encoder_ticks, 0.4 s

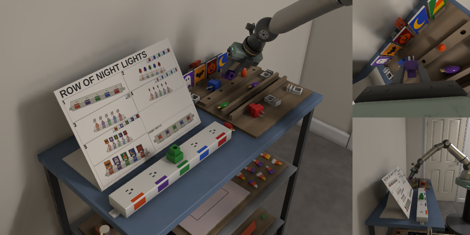R joints 30 43 12 88 -16 19 53, 695 -245 952, 50 -15 -85, -79 -49 -37, 35. Torso joints 538. Base. Camera 493 1015 1703, 24 -76 -61, -95 -30 0
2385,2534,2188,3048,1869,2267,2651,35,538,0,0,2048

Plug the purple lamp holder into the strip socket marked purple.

2541,2551,2388,3059,2080,2373,2672,27,538,0,0,2048
